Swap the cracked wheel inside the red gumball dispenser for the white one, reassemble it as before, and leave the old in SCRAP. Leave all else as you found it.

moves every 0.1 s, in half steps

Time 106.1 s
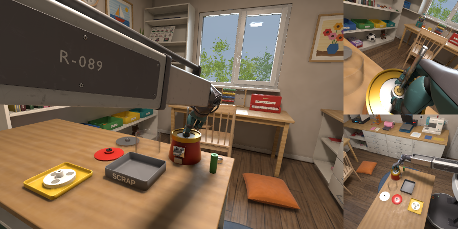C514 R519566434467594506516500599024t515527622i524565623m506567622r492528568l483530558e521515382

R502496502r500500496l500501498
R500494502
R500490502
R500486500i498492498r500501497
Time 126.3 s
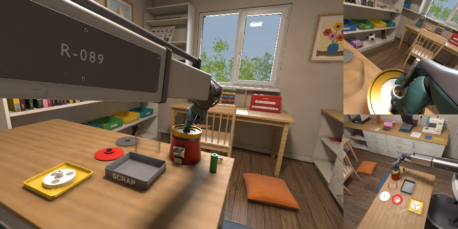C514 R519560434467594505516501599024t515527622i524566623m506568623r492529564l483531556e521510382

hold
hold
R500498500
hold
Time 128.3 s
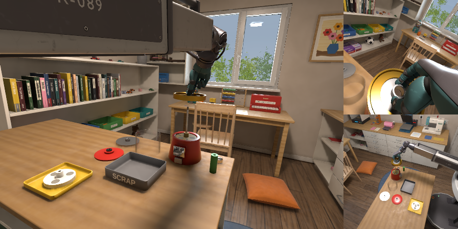C514 R519521426472596505517500599024t515527622i524566623m506568623r492529564l483531556e519475377

R504526429
R504532425
R503534423t503519493i498490497
R505534423
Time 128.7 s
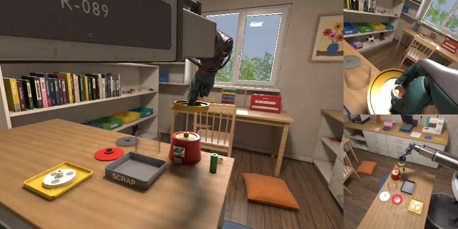C514 R520528410472596505517500599024t515527622i524566623m506568623r492529564l483531556e518481362

R504540425
R502544430
R504548436
R503554442
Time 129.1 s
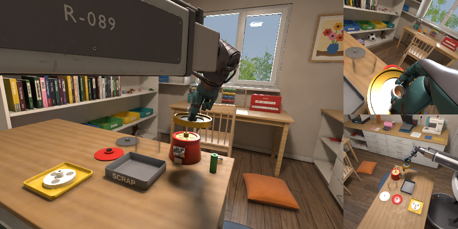C514 R520537397472596505517500599024t516527622i524566622m506568623r492529564l483531556e517489347

R503562448
R502568456
R503574467
R504578474
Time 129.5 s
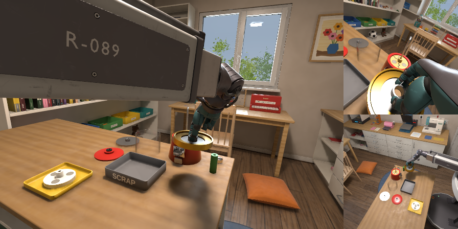C514 R520554387472596505517500599024t516527622i524566622m506568623r492529564l483531556e517501339

R502578483
R502580489
R501580496500500498500
R500580500
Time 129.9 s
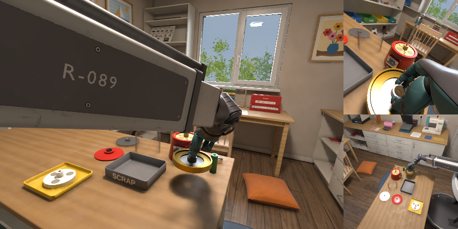C514 R520571385472596505517500599024t516527622i524566622m506568623r492529564l483531556e517516337

R500578502
R502574502
R502562500
R500548500
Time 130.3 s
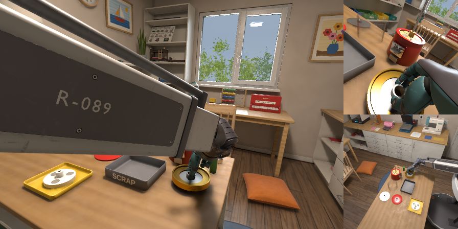C514 R520586385472596505517500599024t516527622i524566622m506568623r492529564l483531556e517529337

R500532500
R500522502
hold
hold
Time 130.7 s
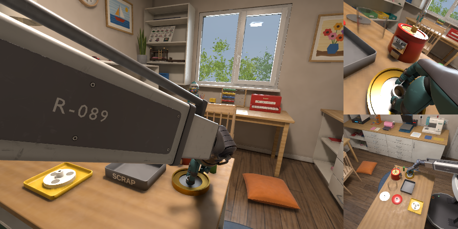C514 R520590385473596505517500599024t516527622i524566622m506567622r492529564l483531556e518533338

R500502500
hold
Rt501515496i499492499m500493498
Rt500505499i499497500m500498500r500500499
Rt500499500i500501500m500501500r499500500
Rr499500500
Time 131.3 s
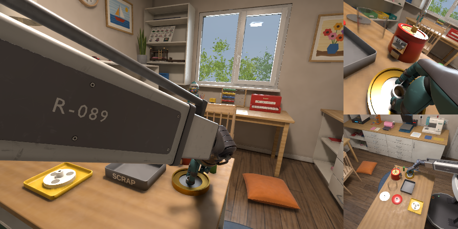C514 R520590385473596505517500599027t516525622i524567623m506568623r492529565l483531556e517533337

Rm500501500r500500499
R500500502t500499500i500501500m500501500r501500500
Rt500497500i500503500m500504500
Rt500493500i500508500m500508500r500500503l500499504
R502496500t499494500r499501506l499500505
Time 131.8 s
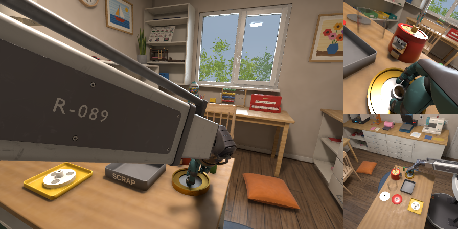C514 R520590385472596505517500599034t516522622i524571623m506573623r493529566l484531557e517533338

R502482500i500505500l499501510
R500462502t499499500i500502500l499501508
R499436504i500501500r499501503l500500503
R500412508r499501503l500500505
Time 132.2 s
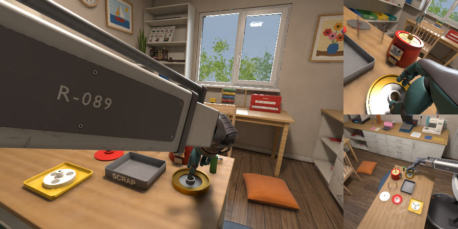C514 R520580385473596505517500599043t515518622i524576623m506577623r492530573l482531565e517527337

R500398518r499501503
R500394529t500502500i500499500m501499500r500501505l500501505
R499396541500500502500t500501500
R497400552t500506499i500498500m500498500r500500501l501501501
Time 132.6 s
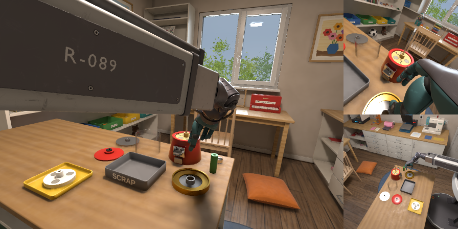C514 R520558392472596505517500599041t515519622i524575623m507576623r492531578l481532570e517509342

R498406564501500504500t500501500i500499500m500499500l501501501
R498414574501498504500i500501500
R500422582501498504500t501506499i499497500m500496499r500500499l501500499
R497428587501500504500t500500501i500499500m500499500r499500500l500501500
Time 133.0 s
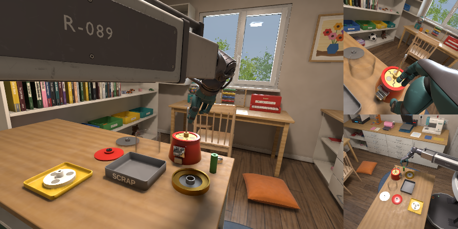C514 R520540407470595504516500599034t515524621i523574623m506573622r491531578l482532570e518493355

R498432591501500504500t500502500i500499500m500499500r500500499
R498434591501500504500t500509498i500496499m500496499r500499497l501500498
R499440586501500504500t500501500i500501500m500501500r501500500l501500501
R497454579t500497501i500500501m500500501r500500501
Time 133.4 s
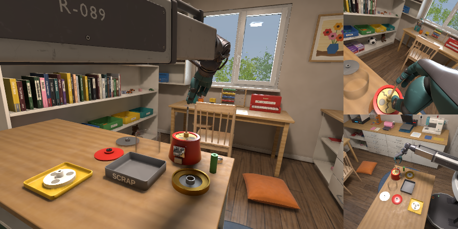C514 R519528424468595504516501599028t515528621i523571622m506571622r491531577l482532569e520482373

R500484562502500502500i500501501
R500514545
R501530524t500499500
R500534510500500502500
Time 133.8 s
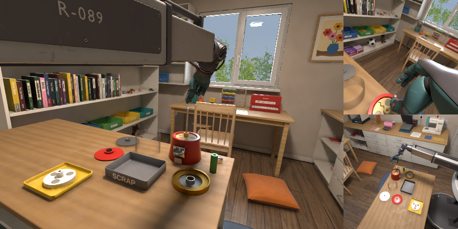C514 R519529434467594505515501599035t515523622i524572623m506573623r491531579l482532570e521482382

R500522502
hold
hold
hold
R500514500
